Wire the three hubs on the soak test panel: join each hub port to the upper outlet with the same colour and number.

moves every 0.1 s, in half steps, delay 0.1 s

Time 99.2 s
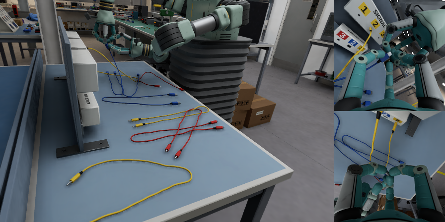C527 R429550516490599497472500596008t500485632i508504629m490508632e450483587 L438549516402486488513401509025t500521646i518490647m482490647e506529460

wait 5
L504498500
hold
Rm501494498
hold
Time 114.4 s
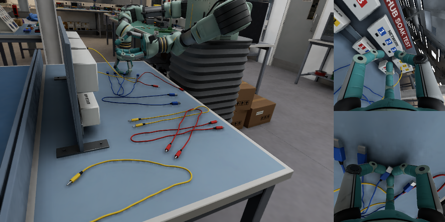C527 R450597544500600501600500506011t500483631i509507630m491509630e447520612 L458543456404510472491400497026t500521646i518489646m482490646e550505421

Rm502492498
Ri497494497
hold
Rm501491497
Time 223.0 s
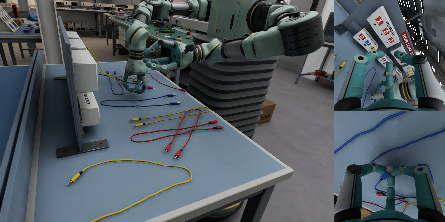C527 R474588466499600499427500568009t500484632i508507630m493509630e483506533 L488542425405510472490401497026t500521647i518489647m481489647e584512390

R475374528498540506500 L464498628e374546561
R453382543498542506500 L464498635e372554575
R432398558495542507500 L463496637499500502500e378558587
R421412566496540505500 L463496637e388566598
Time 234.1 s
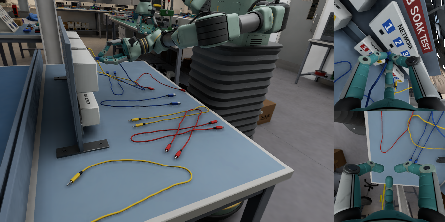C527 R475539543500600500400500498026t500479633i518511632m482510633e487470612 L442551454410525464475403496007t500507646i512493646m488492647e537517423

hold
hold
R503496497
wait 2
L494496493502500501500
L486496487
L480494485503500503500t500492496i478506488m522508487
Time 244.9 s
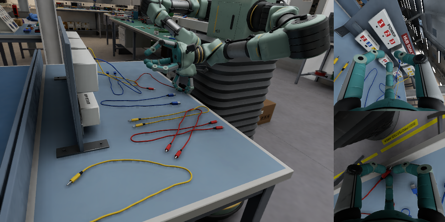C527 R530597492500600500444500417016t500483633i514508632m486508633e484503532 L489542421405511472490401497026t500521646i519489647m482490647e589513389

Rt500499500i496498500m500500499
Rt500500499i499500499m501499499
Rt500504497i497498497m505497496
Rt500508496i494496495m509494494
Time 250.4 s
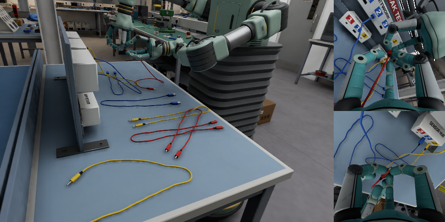C527 R451550484481598494457498590007t500485632i509505631m492505632e477484557 L461549486405503470498400499026t500521646i519489647m482490647e535539437

L483496495
L488496497
L493496497
hold
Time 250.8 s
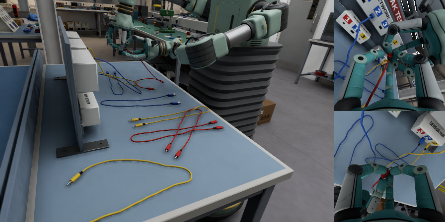C527 R452550484481598494457498590007t500485632i509505631m492505632e477484557 L458549485404503471497400499026t500521646i519489647m482490647e534537437

hold
hold
Lt500497500i496502500m504502500
Lt500496500
Lt500496500i496503500m505503500
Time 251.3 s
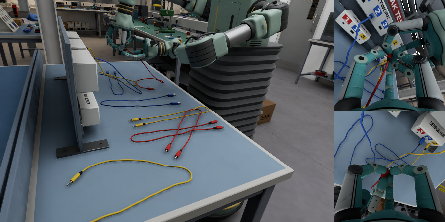C527 R452550484481598494457498590007t500485632i509505631m492505632e477484557 L458549485404503471497400499023t500519646i517490647m483490647e534536436

Lt500496501i495503500m500500499
Lt500496501
Lt500495500i495503500m499500500
Lt500494500i495503500
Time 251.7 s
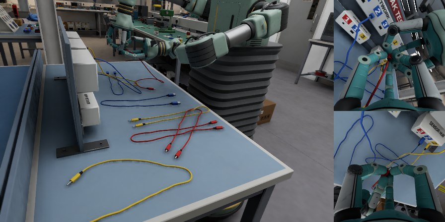C527 R452550484481598494458498590007t500485632i509505631m492505632e477484557 L458549485404503471497400499015t500514647i512493647m484490646e534536436

Lt500494499i497501499
Lt500497498i495503497m504503498
Lt500492495i489507493m512507494
Lt500488492i483511488m517511489
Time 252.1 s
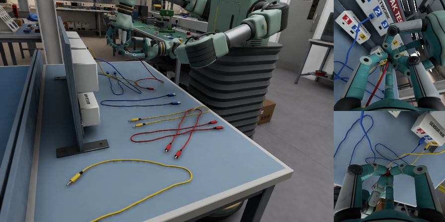C527 R452550484481598494457497590007t500485632i509505631m492505632e477484557 L458549485404503471497400499011t500511647i510494647m485490647e534536436

Lt500487492i483511488m515510491
Lt500489494i486509490m507507495
Lt500492496i489508493m504505498
hold
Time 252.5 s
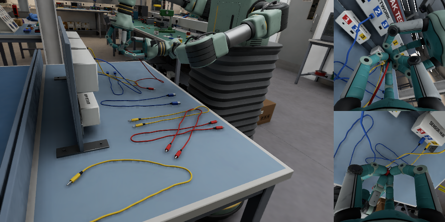C527 R452550484481598494457497590007t500485632i509505631m492506632e477484557 L457549485404503471497400499006t500510646i509494646m490492644e534536436

hold
Lt500491495
hold
Li489509493
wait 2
Rt500505497i499496498m502496497
Rt500500501i499500500m501500500
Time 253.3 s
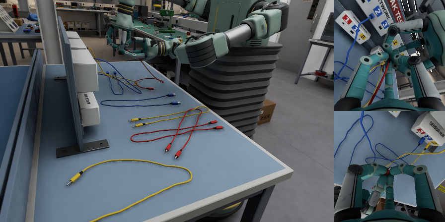C527 R452550484481598494457497590007t500486632i509505631m492506632e477484557 L457549485404503471497400499006t500510646i509495646m489492645e534536436

Rt500498500i501501500m499501500
Rt500497500i503501500m497501500 Li489509492m504506497
Rt500496499i504502500m496501500 Lt501491495
Rt500494499i507504500m490504500 Lt501491495m504505497
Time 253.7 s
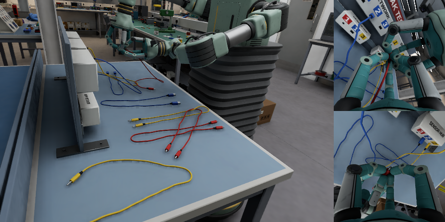C527 R452550484481598494457498590010t500483632i510506631m492507632e477484557 L458549485404503471497400499006t500510646i508495646m489493645e534536436

Rt500497500i506504501m489504501 Lt501491495i491510493m505504497
Ri505503501m488504502
Rm488503503 Lt501489494i490511492m508504496
Rm490502503 Lt501490495i490510493m506505497
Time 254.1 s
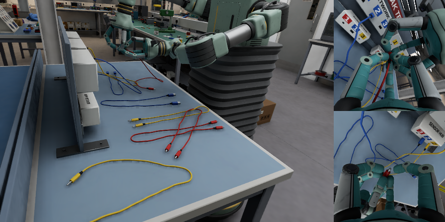C527 R451550484481598494457498590022t500479632i517510632m486510630e477484557 L458549485404503471497400499006t500510646i508496645m488493645e534536436

Rm491501503 Lt501489494i488510491m507507496
Rm493500503 Lt501488493i487511490m508508495
R502496501m494499503 Lt501487493i486512489m509509494
R500492500
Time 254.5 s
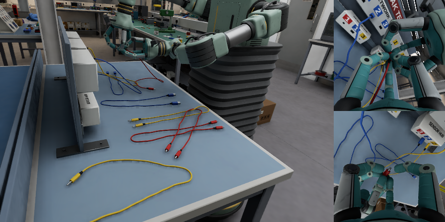C527 R451550484481598494457497590027t500479632i518510632m480513631e477483557 L458549485404503471497400499005t500510645i508496645m489492644e534536436

R495486502m496498503 Lt501488493i486511490m508509495
R488476502
R484462517m499498501 Lt501491496i490508494m503505499
R483446539m502499500 Lt501491495
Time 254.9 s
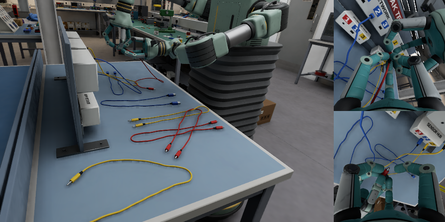C527 R450548484481598494457497590029t500479632i518510632m476511634e477483557 L458549485404503471497400499005t500510645i508497645m489494644e534536436

R488440564m505499498 Lt501490495m504504498
R493444582m505500498 Lt501490495
R496458579
R498472560
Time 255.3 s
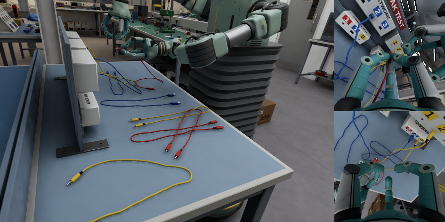C527 R447539493481598494457498590027t500479632i518510632m480510633e478477565 L458549485404503471497400499006t500510646i508496645m487494645e534536436

R500482535
hold
hold
hold
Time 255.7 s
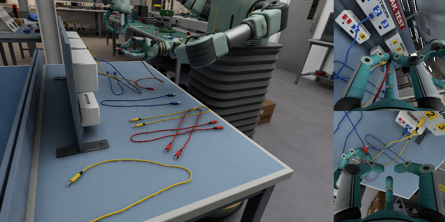C527 R447535502481598493457498590026t500479632i518510632m481511633e478475573 L457549485404503471497400499006t500510646i508496645m487494645e534536436

hold
hold
B500499500
B500491500
B499477500
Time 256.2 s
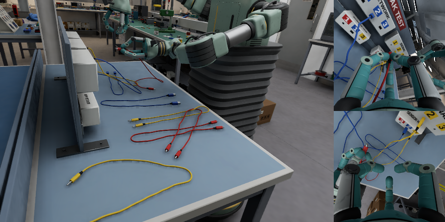C527 R447535502481598494457498590026t500479632i518510632m481511633e478474573 L458549485404503471497400499006t500510646i508496645m487494645e533536436

R499498506 B499462500
Li492509493m505503497 B499454499
B499454499
B499462499
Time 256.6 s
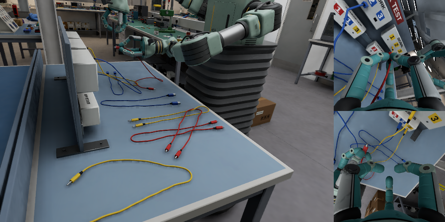C527 R442535512481598494457497590026t500479632i518510632m481511633e473475585 L453549496404503471498400499006t500510646i508496645m487494645e528536448

B500477500
hold
hold
hold
